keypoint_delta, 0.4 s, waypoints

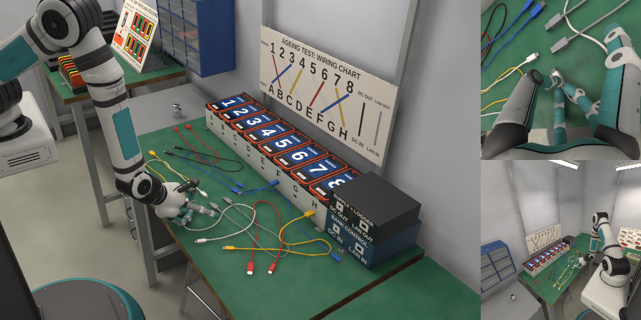R -159 846 973, 44 77 47, -53 64 -56, 9, tips 0 -13 144, 93 -31 142, 9 7 143, -9 8 143, -91 -29 144. Base. Camera 861, -1 57 82, 100 1 0

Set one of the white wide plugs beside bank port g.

R500502500497502498502496503t500501499i496501503m498502500r502502501l501500500 B500500500
